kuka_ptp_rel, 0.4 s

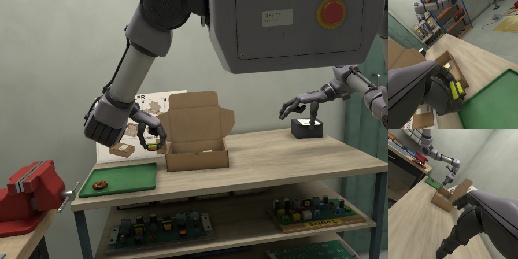R joints 11 23 106 83 -90 -60, 459 -191 998, 6 41 -91, 14 90 41, 96, tips 15 -12 123, 26 106 124, 5 106 126, -11 40 66, -27 38 60. L joints 13 35 97 73 -102 -74, 437 359 954, 0 0 -100, -2 100 0, 37, tips 15 -22 124, 23 -76 125, 5 -71 125, -12 -42 56, -28 -40 51. Torso joints 556. Base. Camera -587 179 1268, 97 2 -25, 0 -100 -8

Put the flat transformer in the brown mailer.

R: PTP_REL {A1 -0.11, A2 -0.03, A3 0.10, A4 -0.02, A5 0.03, A6 0.03}
L: PTP_REL {A1 3.25, A2 -17.51, A3 -1.26, A4 -16.89, A5 -4.59, A6 -1.11}
L: GRIP(21.8)
L: SET_thumb({thumb_x -0.4, thumb_y 1.1, thumb_z 1.0})
L: SET_ring({ring_x -0.2, ring_y -1.7, ring_z -0.3})
